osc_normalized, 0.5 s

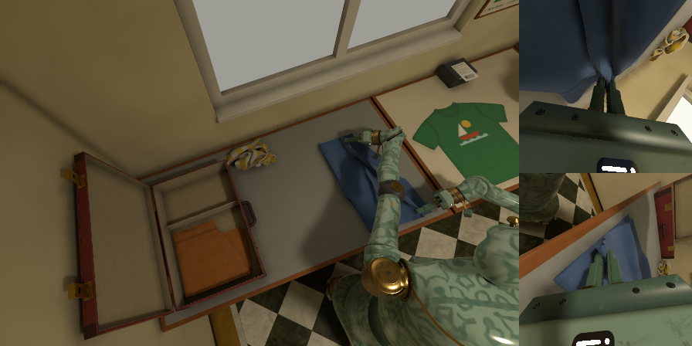R 431 -13 37, -39 75 -54, -9 55 83, 8. L 756 276 37, 19 81 -56, -30 59 75, 6. Base. Camera 80 550 1110, 40 11 -91, 11 -99 -7

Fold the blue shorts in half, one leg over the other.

[0.025, -0.046, 0.035, -0.001, 0.013, -0.001, 0.41, 0.001, -0.001, 0.004, 0.000, 0.000, 0.000, 0.41, 0.000, 0.000, 0.000]
